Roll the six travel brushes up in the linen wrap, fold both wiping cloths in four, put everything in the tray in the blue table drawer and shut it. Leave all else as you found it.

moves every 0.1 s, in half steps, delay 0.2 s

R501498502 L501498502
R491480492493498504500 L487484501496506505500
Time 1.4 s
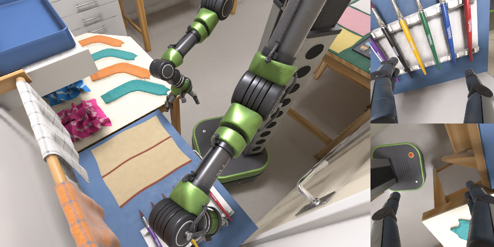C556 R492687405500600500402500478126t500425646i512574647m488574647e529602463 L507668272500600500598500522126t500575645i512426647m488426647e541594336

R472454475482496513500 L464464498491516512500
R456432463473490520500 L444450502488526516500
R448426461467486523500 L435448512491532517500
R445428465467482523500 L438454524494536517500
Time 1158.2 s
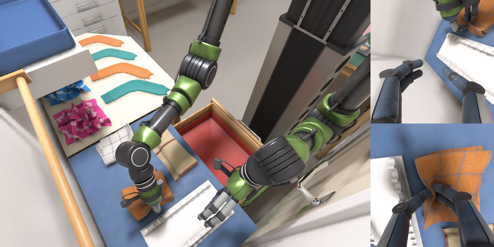C556 R467682295493600495442500582004t500490647i512509647m488514647e507618384 L510642278433557452524577559037t500528645i512474646m488474647e604634342

Rt500516493i500491495m500492497
Rt500516493i500489495m500491497
hold
hold
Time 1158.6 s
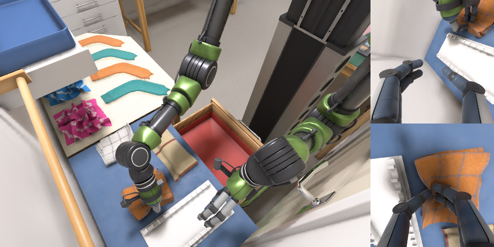C556 R467683295493600494442500582000t500492646i512508647m488511645e507618384 L510642278433557452524577559037t500528645i512474646m488474647e604634342

hold
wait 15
R501500506502500501500
R501494506
R499486504503500502500
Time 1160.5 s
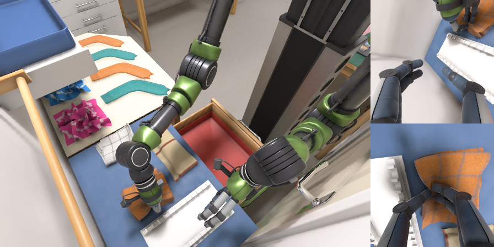C556 R467683295493600494442501582000t500492646i512508647m488511645e508618385 L510642278433557452524577559037t500528645i512474646m488474647e604634342

R498478506
R498470506503500502500
R498468506503500502500
R498466506503500502500
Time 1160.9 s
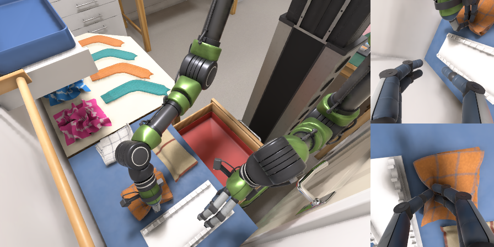C556 R467681295492600496442499582000t500495645i512508647m488509645e508618385 L510642278433557452524577559037t500528645i512474646m488474647e604634342

R498466506503500502500
R499468509503500502500
R499468509
R498468510503500502500
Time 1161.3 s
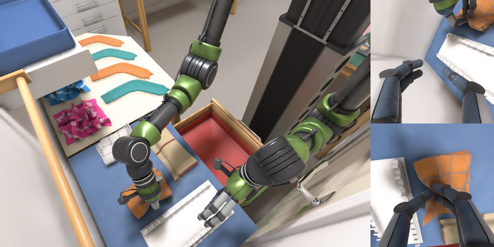C556 R466674296490600498442496582000t500495645i512508647m488509645e508618385 L510642278433557452524577559037t500528645i512474646m488474647e604634342

R495468511502500504500
R495468514
R495470514500500503500
R495470514
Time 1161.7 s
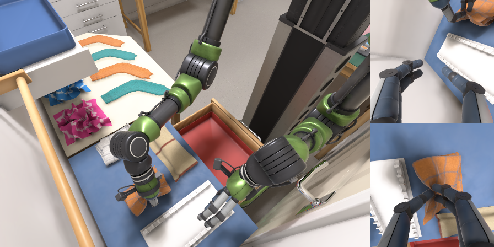C556 R466669298489599500442494581000t500495645i512508647m488509645e508618385 L510642278433557452524577559037t500528645i512474646m488474647e604634342

R495470514500500503500
R497470515
R497470515500500503500
R497470515
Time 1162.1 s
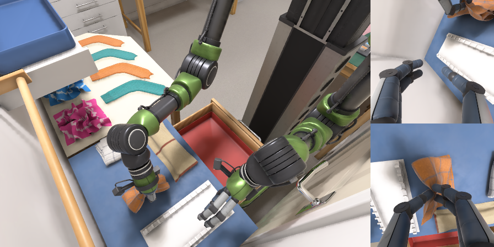C556 R464663300487599500442493581000t500495645i512508647m488509645e508619387 L510642278433557452524577559037t500528645i512474646m488474647e604634342

R497470515500500503500
R498470516
R500470517500500503500
R502470518
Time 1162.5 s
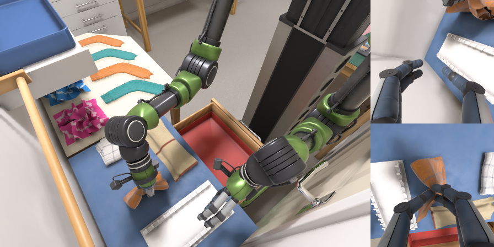C556 R464659302486599500442492581000t500495645i512508647m488509645e508620387 L510642278433557452524577559037t500528645i512474646m488474647e604634342

R502470518500498503500
R505470518499498502500
R505470518499500502500
R506472519499500502500
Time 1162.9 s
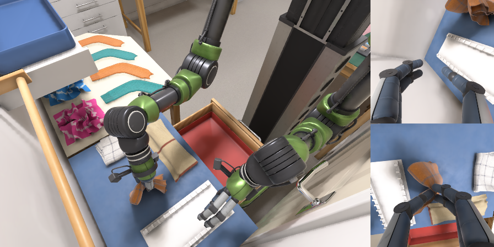C556 R464654305484599500442491581000t500495645i512508647m488509645e509620388 L510642278433557452524577559037t500528645i512474646m488474647e604634342

R505472518
R505474518499500502500
R504474515499500502500
R505480513499500502500
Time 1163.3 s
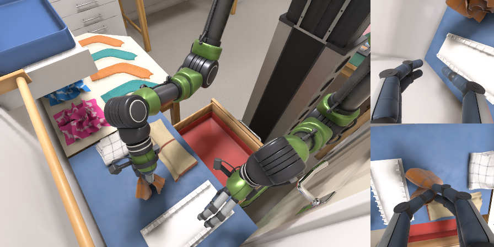C556 R464648308483599499442491581000t500495645i512508647m488509645e509622390 L510642278433557452524577559037t500528645i512474646m488474647e604634342

R503484510
hold
R502494504
hold
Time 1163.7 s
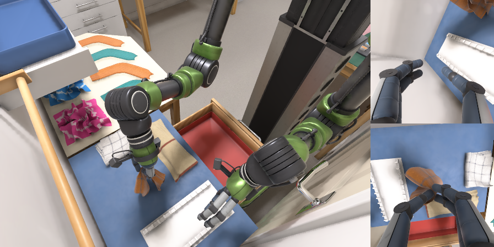C556 R465645310482598498442491581000t500495645i512508647m488509645e510622391 L510642278433557452524577559037t500528645i512474646m488474647e604634342

hold
hold
hold
hold
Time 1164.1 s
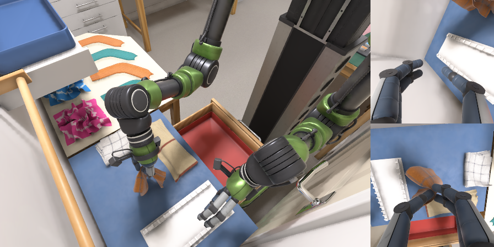C556 R465644310482598498442491581000t500495645i512508647m488509645e510622391 L510642278433557452524577559037t500528645i512474646m488474647e604634342

hold
hold
hold
hold
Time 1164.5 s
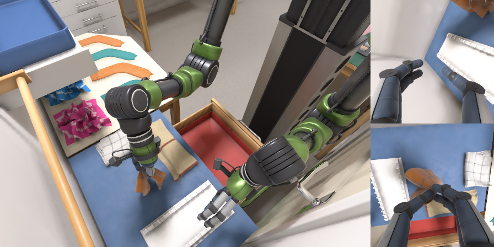C556 R465644310482598498442491581000t500495645i512508647m488509645e510622391 L510642278433557452524577559037t500528645i512474646m488474647e604634342

hold
hold
hold
hold
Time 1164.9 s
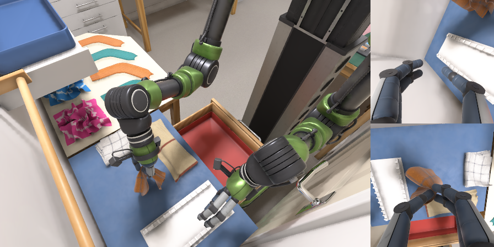C556 R465644310482598498442491581000t500495645i512508647m488509645e510622391 L510642278433557452524577559037t500528645i512474646m488474647e604634342

hold
hold
hold
hold
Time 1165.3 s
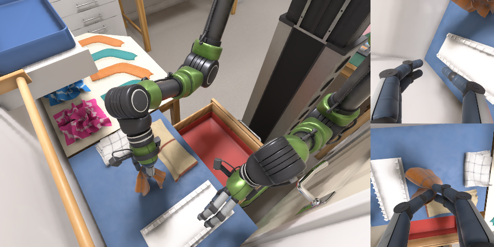C556 R465644310482598498442491581000t500495645i512508647m488509645e510622391 L510642278433557452524577559037t500528645i512474646m488474647e604634342

hold
hold
hold
hold
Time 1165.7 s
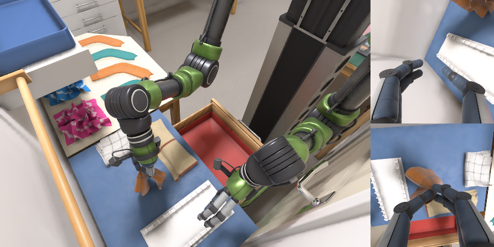C556 R465644310482598498442491581000t500495645i512508647m488509645e510622391 L510642278433557452524577559037t500528645i512474646m488474647e604634342

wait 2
R507498505499500502500
R515496510
R527492517496500502500
R537488524496500502500
R545486527496500502500
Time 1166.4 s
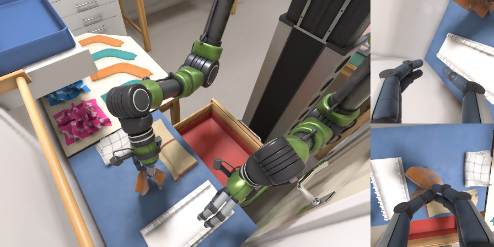C556 R466644311482598498442491581000t500495645i512508647m488509645e511623392 L510642278433557452524577559037t500528645i512474646m488474647e604634342

R548488529496500502500
R550488530496500502500
R550486530495500504500
R550486530
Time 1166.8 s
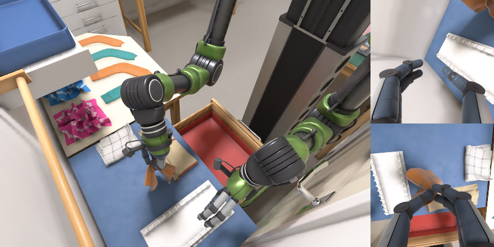C556 R473642315481598495442493581000t500495645i512508647m488509645e515626397 L510642278433557452524577559037t500528645i512474646m488474647e604634342

R550488530496500502500
R551490528496498502500
R551492528495498504500
R552494527496500502500
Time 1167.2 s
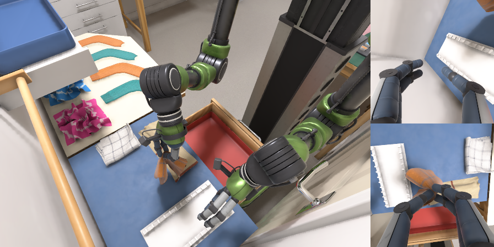C556 R482640320479597493442494581000t500495645i512508647m488509645e521629403 L510642278433557452524577559037t500528645i512474646m488474647e604634342

R552496527496500502500
R553498525496500502500
R553502525496500502500
R553504525496500502500
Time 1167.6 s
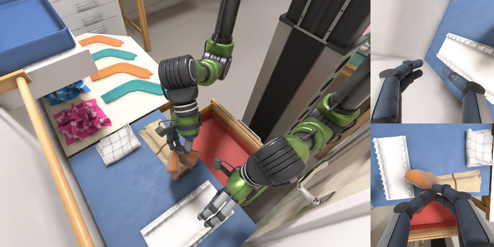C556 R491639325477597490442495581000t500495645i512508647m488509645e526632409 L510642278433557452524577559037t500528645i512474646m488474647e604634342

R553504525496500502500
R554504524494500501500
R554504524494500501500
R554504524496500502500
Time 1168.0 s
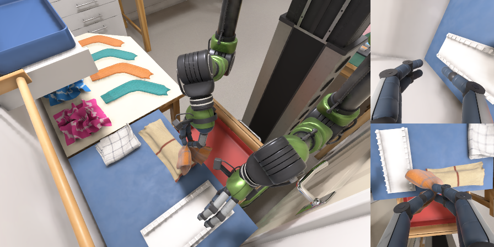C556 R500640329475596487442496581000t500495645i512508647m488509645e531633417 L510642278433557452524577559037t500528645i512474646m488474647e604634342

R554504524496500502500
R554506524496500502500t500512494
R554510524494500501500
R553514522494498501500
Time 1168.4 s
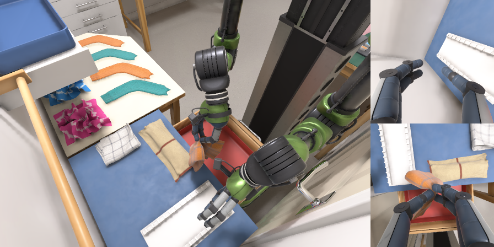C556 R511640334474595484442498582000t500495645i512508647m488509645e536634428 L510642278433557452524577559037t500528645i512474646m488474647e604634342

R551518521494500501500
R549524517496500502500
R546532515496500502500
R536540511496500499500
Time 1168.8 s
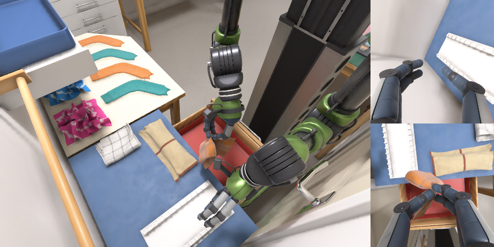C556 R519643337473595481442500581000t500495645i512508647m488509645e537634435 L510642278433557452524577559037t500528645i512474646m488474647e604634342

R531546507
R524552504497500498500
R522552503497498498500
R519554501497500498500
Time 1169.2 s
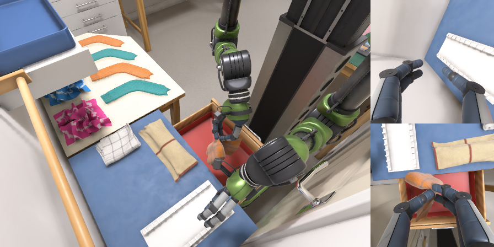C556 R526650339473594479442501582000t500495645i512508647m488509645e537633443 L510642278433557452524577559037t500528645i512474646m488474647e604634342

R519552501497500498500
R519554501497500498500
R516554502497500498500
R513556502495500497500
